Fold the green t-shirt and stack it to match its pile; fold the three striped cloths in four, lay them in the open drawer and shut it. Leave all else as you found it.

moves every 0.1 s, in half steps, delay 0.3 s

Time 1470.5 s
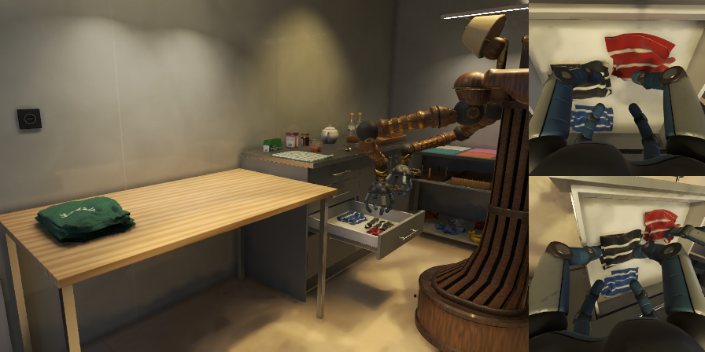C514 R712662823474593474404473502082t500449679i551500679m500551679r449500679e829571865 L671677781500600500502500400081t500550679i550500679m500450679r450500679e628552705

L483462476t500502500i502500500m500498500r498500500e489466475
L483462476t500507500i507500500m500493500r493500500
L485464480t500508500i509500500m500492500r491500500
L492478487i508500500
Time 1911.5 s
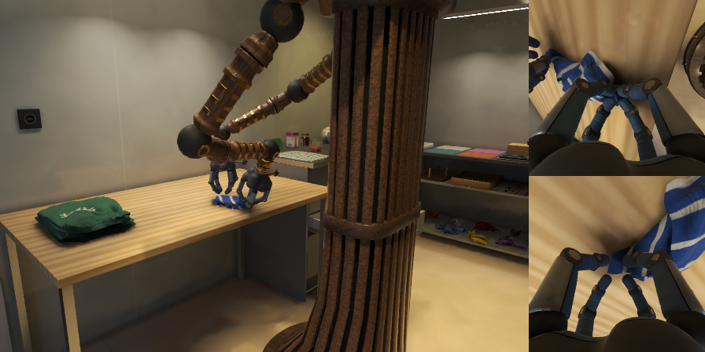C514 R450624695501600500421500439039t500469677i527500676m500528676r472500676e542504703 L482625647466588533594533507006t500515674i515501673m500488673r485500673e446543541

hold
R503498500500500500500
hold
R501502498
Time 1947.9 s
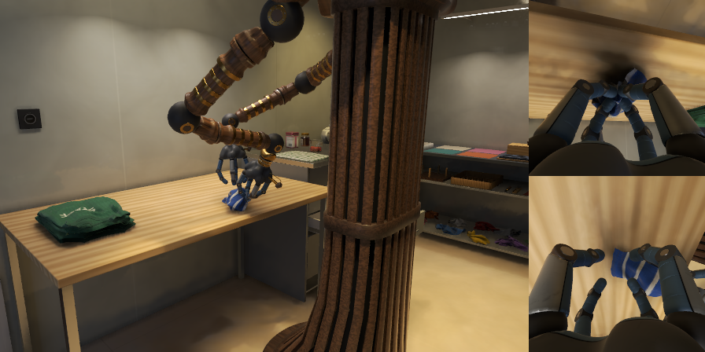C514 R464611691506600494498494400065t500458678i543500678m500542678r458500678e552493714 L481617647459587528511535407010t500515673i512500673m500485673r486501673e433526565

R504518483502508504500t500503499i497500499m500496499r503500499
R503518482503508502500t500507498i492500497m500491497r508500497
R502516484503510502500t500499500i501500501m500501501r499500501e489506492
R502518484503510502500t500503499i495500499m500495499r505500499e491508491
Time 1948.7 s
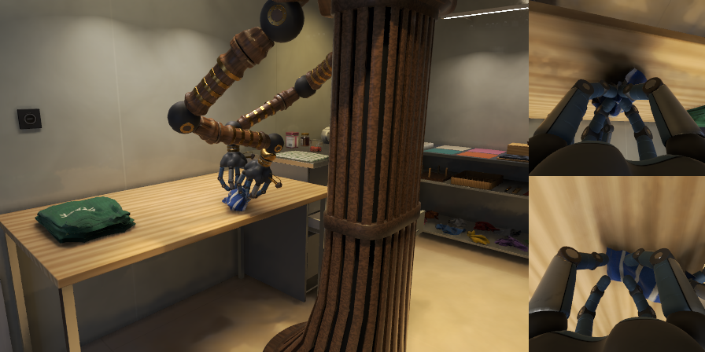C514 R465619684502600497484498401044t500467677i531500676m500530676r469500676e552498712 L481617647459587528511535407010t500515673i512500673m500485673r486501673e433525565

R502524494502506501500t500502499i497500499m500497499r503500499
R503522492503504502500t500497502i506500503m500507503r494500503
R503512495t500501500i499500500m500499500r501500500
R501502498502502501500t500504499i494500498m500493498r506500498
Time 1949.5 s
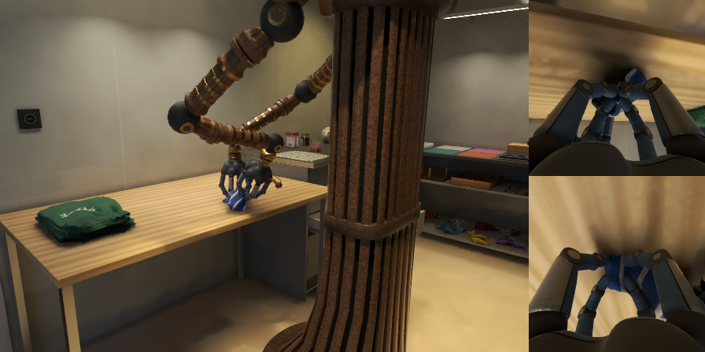C514 R465628683500600500477500403038t500469677i529500676m500527677r471500676e552504709 L481617647459587528511535407010t500515673i512500673m500485673r486501673e433526565

R501504498
R501506498
hold
hold
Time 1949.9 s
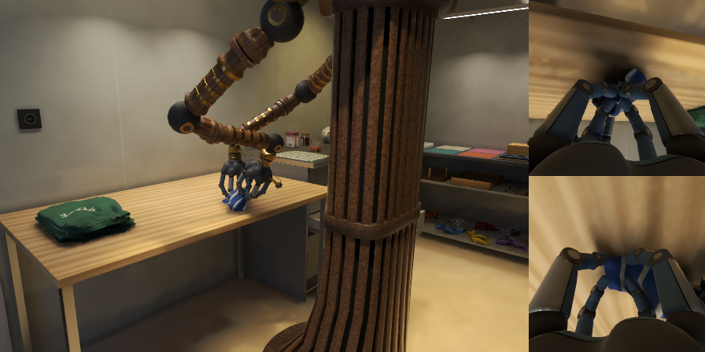C514 R465628683500600500477500403048t500466679i534500679m500533678r467500678e552504709 L481617647459587528511535407010t500515673i512500673m500485673r486501673e433526565

R501502498
R501506498
hold
R501502498
hold
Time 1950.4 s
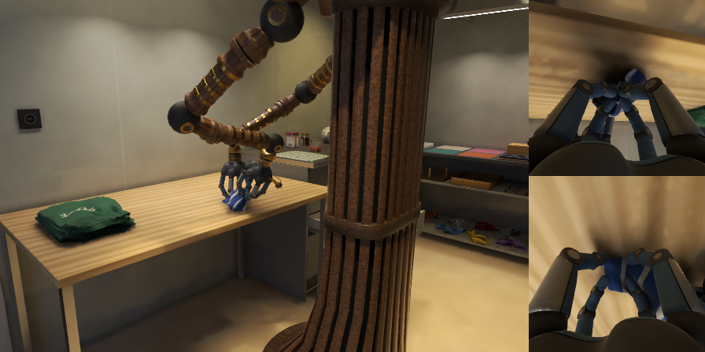C514 R465629683500600500477500403048t500466679i534500679m500534679r466500678e551505708 L481617647459587528511535407010t500515673i512500673m500485673r486501673e433526565

hold
R501506498m500501501
R501508498r499500501
R502510497i501500501
Rm499502501
hold
Ri502500501r498501501
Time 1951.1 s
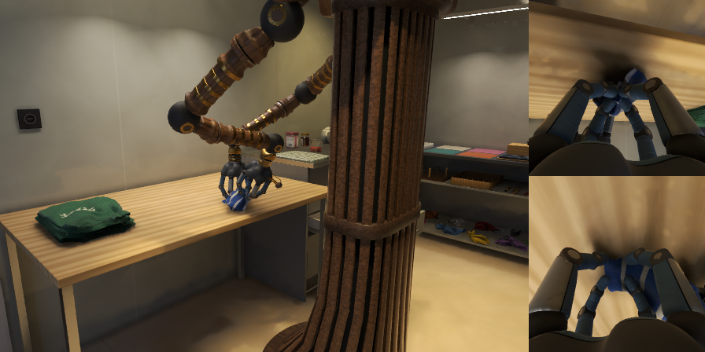C514 R465629683500600500477500403048t500466679i534500678m500533678r467500678e551506708 L481617647459587528511535407010t500515673i512500673m500485673r486501673e433525565

Rt500503500i499500501m499499501r501501501
Rt500505500i496500501m500496501r504501501
Rt500505500
R503510500t500505500i496500500m500495500r504500500
Rt500502500i499500500m500499500r501500500
Rt500511495i484500493m500484493r516500493
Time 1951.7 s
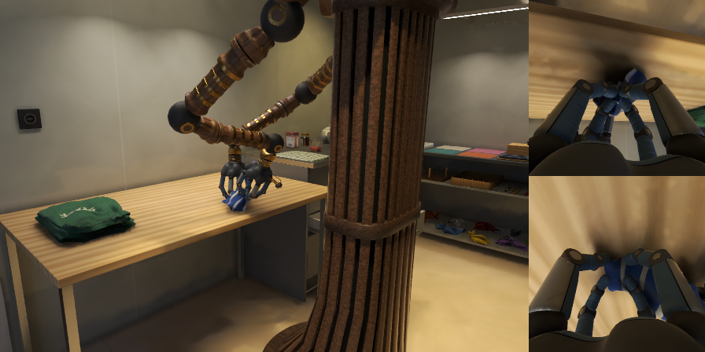C514 R465629683500600500477500403044t500468679i532500678m500532679r468500679e551506708 L481617647459587528511535407010t500515673i512500673m500485673r486501673e433526565

Rt500521488i470500483m500469482r531500482
Rt500529481i460500472m500459471r541500471
Rt500521486i470500478m500470477r530500478
Ri475499482m499478484r523502483
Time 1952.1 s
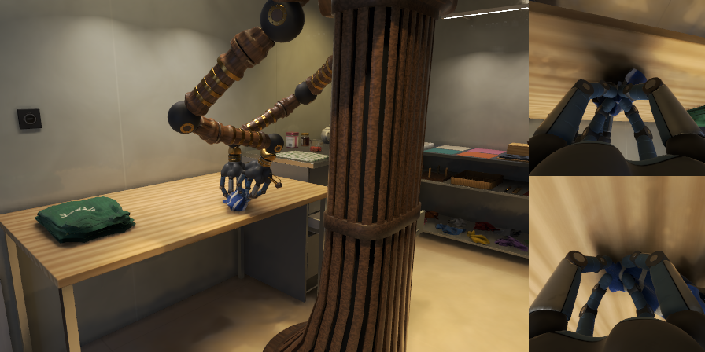C514 R465630683500600500477500403025t500477676i522500675m500522676r478500676e551506708 L481617647459587528511535407010t500515673i512500673m500485673r486501673e433526565

Rt500516490r522502484
hold
Rt500517489r523503483
Ri474499481m500477483
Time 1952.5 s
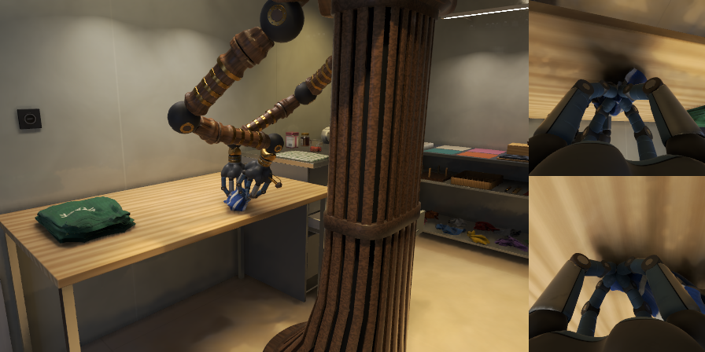C514 R465631683500600500477500403001t500487671i512501670m501508668r491498669e551506708 L481617647459587528511535407010t500515673i512500673m500485673r486501673e433526565

Rt500517488r524502482
Ri473499481
Rt500518488i473499480
hold
hold
Rm500476482r525502481
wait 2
Ri472499479
Rt500519487
R504500498
R504494498
R501488498m500475481
R500484500r525502480e495488504
R501482498i471499478
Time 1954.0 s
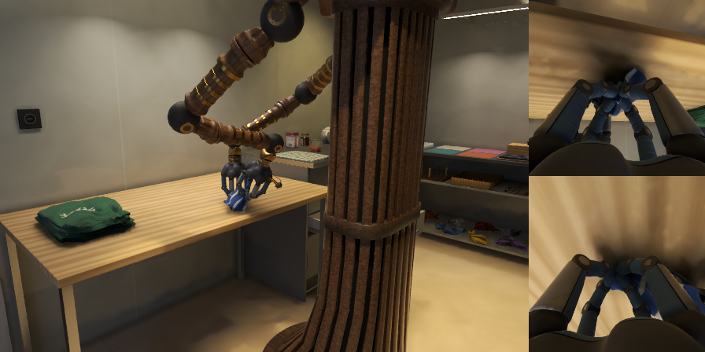C514 R465630683500600500477500403001t500487673i512501671m500508670r491498670e551506708 L481617647459587528511535407010t500515673i512500673m500485673r486501673e433526565

R501482498
R499482502
R498482503498498499500t500520486r526503480
R495482504497496498500
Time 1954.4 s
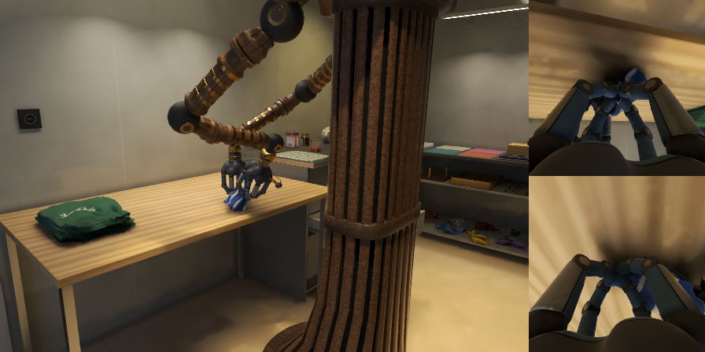C514 R465627683500600500477500403001t500487673i512501672m500508670r491497670e551504709 L481617647459587528511535407010t500515673i512500673m500485673r486501673e433526565

R494482505497496498500
R495482504497496498500m500474480
R497482505497496498500
R495482507497496498500
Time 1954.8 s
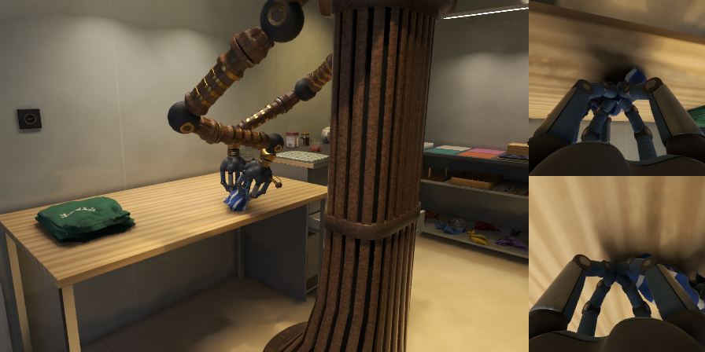C514 R464623684501600499479499402001t500487673i512501672m500508670r492498671e551502710 L481617647459587528511535407010t500515673i512500673m500485673r486501673e433526565

R495482507497496498500
R495482504
R495482504497498498500
R496486502497496498500
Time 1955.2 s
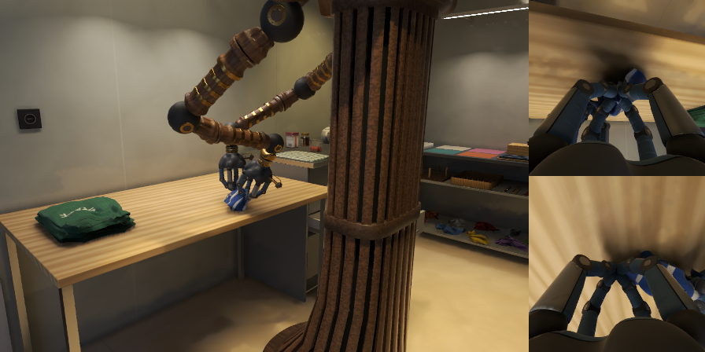C514 R463619685503600496482497402001t500487673i512501672m500508670r492498671e551500711 L481617647459587528511535407010t500515673i512500673m500485673r486501673e433526565

hold
hold
hold
R498482499502500501500e493486503 L500492500500502503500
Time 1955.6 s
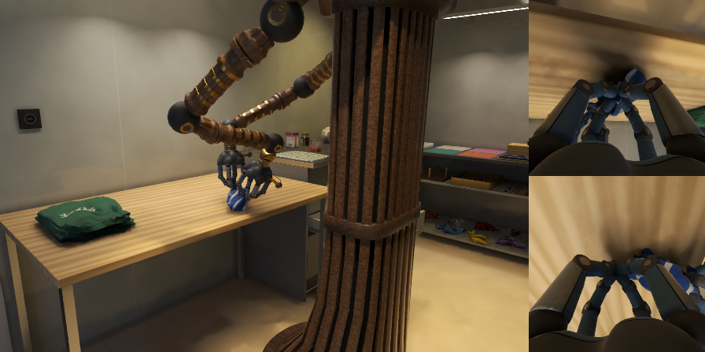C514 R462616686504600494484495401001t500487673i512501672m500508670r492498671e550499711 L481617647459587528511535407010t500515673i512500673m500485673r486501673e433526565

R497464498502498501500 L499484502504502505500
R496458499502496501500 L499482504504502505500
R497460498502498501500 L500482503504502505500
R495460497502498501500 L500482503504504505500e493488510
R496460499502498501500 L499482504504504505500e493488510
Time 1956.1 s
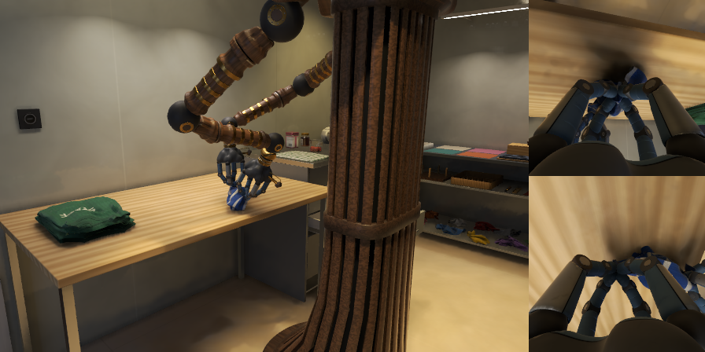C514 R461613686504600495485496401001t500487673i512501672m500508670r492498671e549496712 L481616648458586530509537407010t500515673i512500673m500485673r486501673e433525565

R496462499502496501500 L499482504504502505500e494490508
R496462499502496501500 L498482503504502505500
R495460497502498501500 L499482502504502505500
R495460497502498501500e494476505 L499482502504502505500
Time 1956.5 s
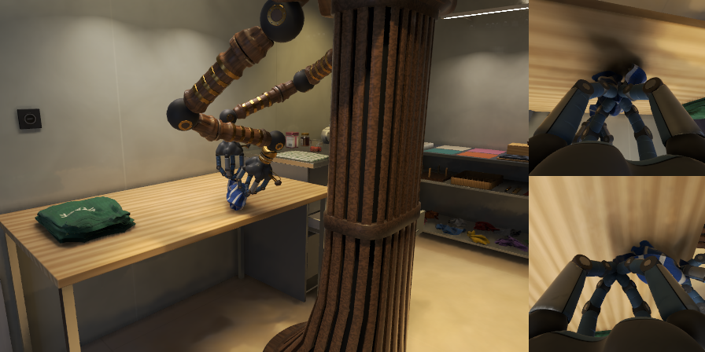C514 R460604686503600496487497401001t500487673i512501672m500508670r492498671e550491714 L480612649455583533506539408010t500515673i512500673m500485673r486501673e432523567

R497460498502496501500 L498482503504504505500
R496460499 L499482504502504504500
R496460499502498501500 L500482503502502504500
R494460498502498501500 L499482504504502505500
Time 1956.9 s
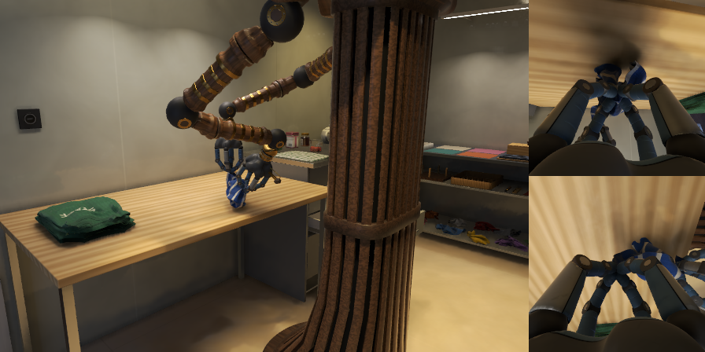C514 R458596686502600498489498401001t500487673i512501672m500508670r492498671e550486716 L480608650453581536503542409010t500515673i512500673m500485673r486501673e431522568

R495460497502498501500 L498482503504504505500
R496460495502496501500e493476503 L498482503504504505500
R498460496503496502500e495474504 L498484506505502506500
R497462493503496502500e498480503 L499488509507502507500
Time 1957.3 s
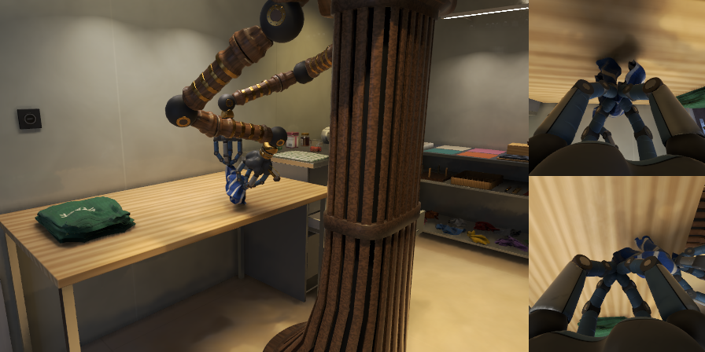C514 R457588686501600499491499400001t500487673i512501672m500508670r492498671e550481718 L479605651452579538500543410010t500515673i512500673m500485673r486501673e431520569

R499462492503498502500e498480503 L496488509507504507500
R499460492505498503500e498478503 L495488511507504507500
R499460492505496503500e498476503 L495488511507502507500
R497460493502496504500 L496488509507502507500
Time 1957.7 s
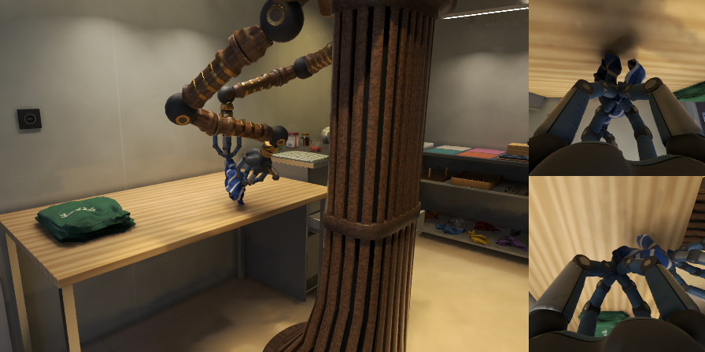C514 R456578686499600501494501400001t500487673i512501672m500508670r492498671e550475719 L478601653449575543495547412010t500515673i512500673m500485673r486501673e430519571

R497460493502496504500 L496488509507504507500
R499462492503498502500 L496490509507504507500
R499462492503498502500 L495488511507504507500
R499460492505496503500 L495488511507504507500
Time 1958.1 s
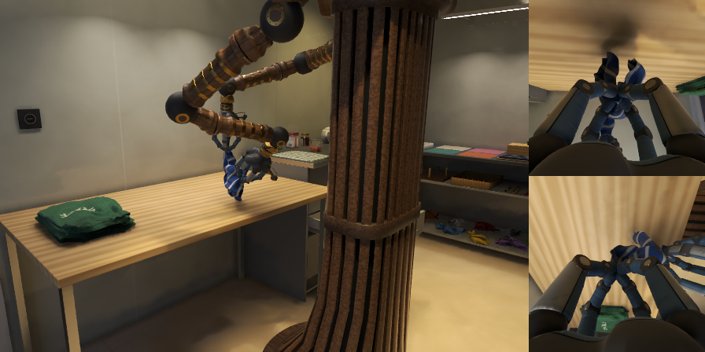C514 R455570684496600504496504400001t500487673i512501672m500508670r492498671e550469720 L477598656446569547491551415010t500515673i512500673m500485673r486501673e430518573

R500460493505496503500 L495488511507502507500
R499460492503498502500e499476502 L496488509507502507500
R499462492503498502500e497476500 L496488509507504507500
R499464492503496502500e497476500 L496490509507504507500
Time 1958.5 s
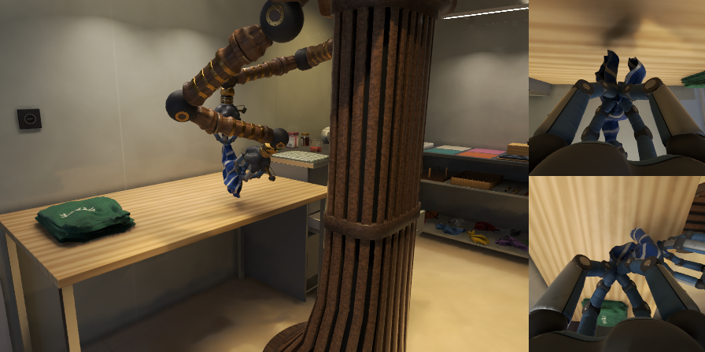C514 R454561683493600507499507400001t500487673i512501672m500508670r492498671e551465721 L475596659444564553485555418010t500515673i512500673m500485673r486501673e430516574

R499478494 L499494504
R500492497
hold
hold
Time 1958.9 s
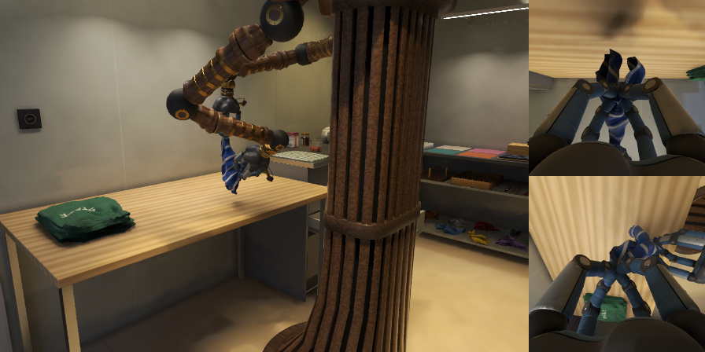C514 R454553682491599510501510400001t500487673i512501672m500508671r492498671e551459722 L474593662441558557480558421010t500515673i512500673m500485673r486501673e430515576

hold
hold
hold
Lt500481487i471500478m500530478r529499478
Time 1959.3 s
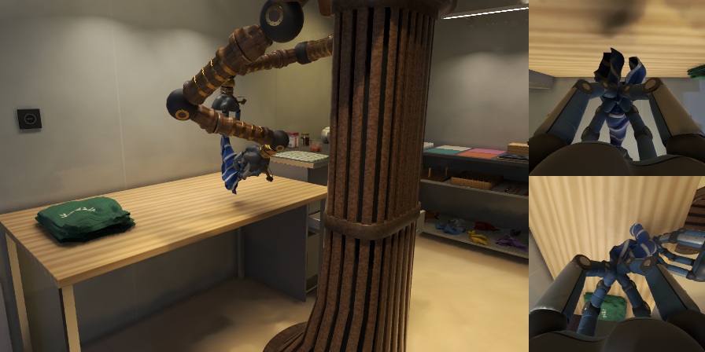C514 R454552682491599510501510400001t500487673i512501672m500508671r492498671e551458722 L474593662441557557480558421010t500515673i512500673m500485673r486501673e430515576

Lt500483489i474500481m500527481r526499481
Lt500484490i475500482m500526482r525499482
Lt500489493i481500487m500520487r520499487
R501498498502500501500 Lt500501500i497500498m500505497r504499498
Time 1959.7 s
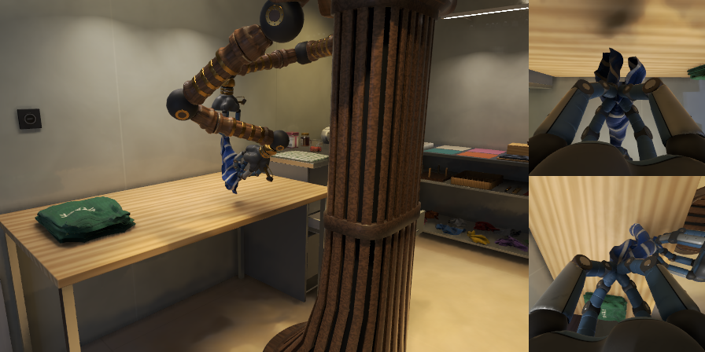C514 R454552682491599509501510400001t500487673i512501672m500508671r492498671e551458722 L474593662441557557480558421010t500515673i512500673m500484673r486501673e430515576

Lt500511504i512500505m500491504r490499504
R502498497 Lt500513505i516500506m500487505r486499505
Lt500513505i517500506m499486506r485499506
Lt500505502i509500503
Lt500506500i508500501m500492501r492500501
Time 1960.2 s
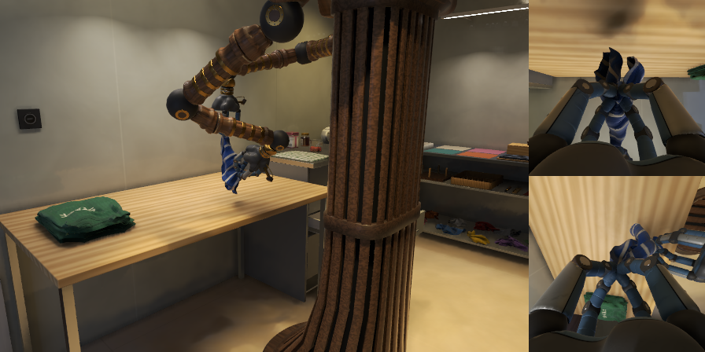C514 R454552682490599510501510401001t500487673i512501672m500508671r492498671e551458722 L474593662441557557480558421015t500518675i514500673m501484674r484501674e430515576

hold
hold
hold
hold
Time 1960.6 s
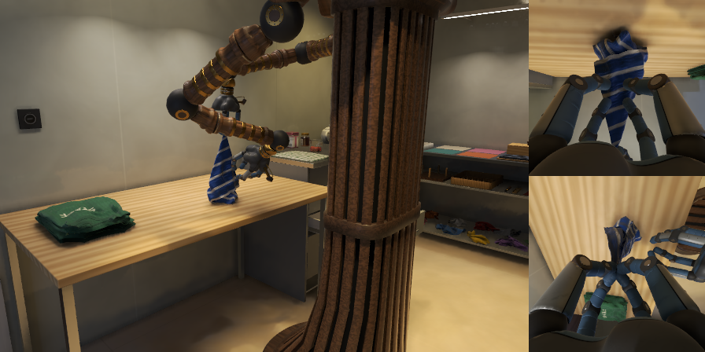C514 R454552682490599510501510401001t500487673i512501672m500508670r492498671e551458722 L474593662441557557480558421040t500530679i530500679m500470680r469500680e430515576

Lt500502500i502500500m500499500r498500500
Lt500506500i506500500m500494500r494500500
hold
hold
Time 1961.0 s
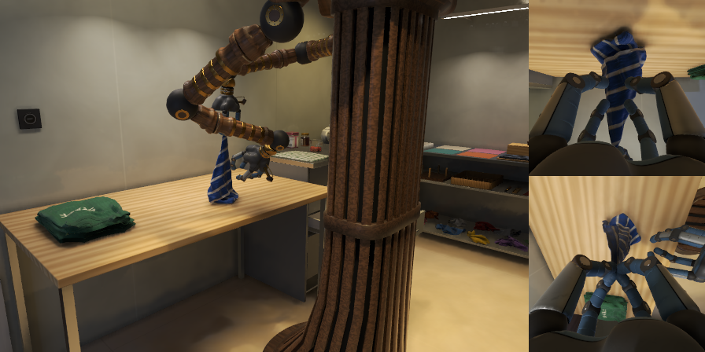C514 R454552682490599510501510401001t500487673i512501672m500508670r492498671e551458722 L474593662441557557480558421048t500534679i534500679m500466679r466500679e430515576

Lm500498500
Lt500506500i506500500m500494500r494500500
Lr495500500
hold
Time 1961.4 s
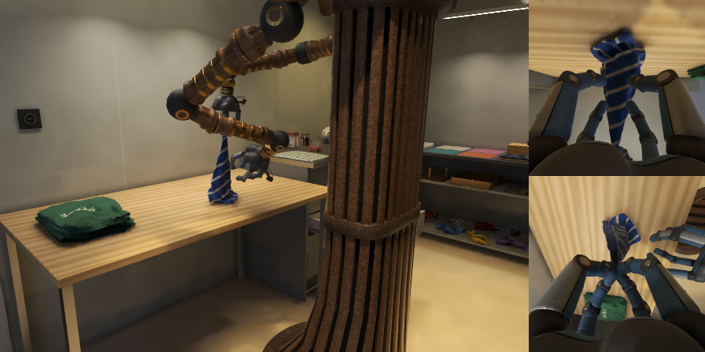C514 R454552682490599510501510401001t500487673i512501672m500508670r492498671e551458722 L474593662441557557480558421059t500539679i539500679m500461679r461500679e430515576

Lt500501500
hold
hold
hold
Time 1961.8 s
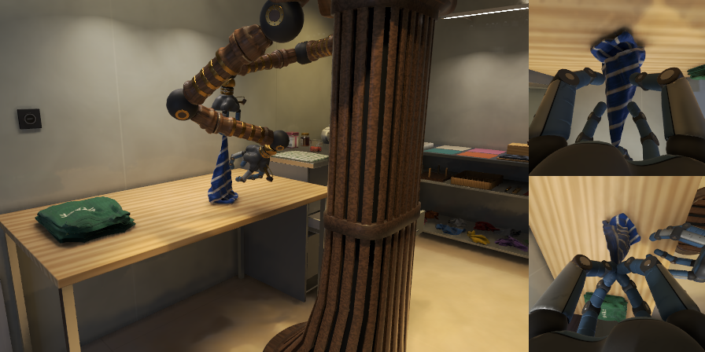C514 R454552682490599510501510401001t500487673i512501672m500508670r492498671e551458722 L474593662441557557480558421069t500545679i544500679m500456679r456500679e430515576

L510498490t500501500r499500500e501496506
L518496481i501500500m500499500
L519494479r499500500
L519494479t500501500i502500500r498500500
